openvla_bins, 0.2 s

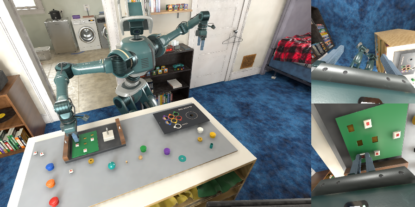R -425 187 897, 2 82 58, 35 53 -77, 14. L 345 -444 1290, 2 81 58, -2 58 -81, 110. Base. Camera 1573, -2 -81 -58

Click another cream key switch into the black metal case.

128 131 130 128 128 128 1 128 128 128 128 128 128 255 128 128 128
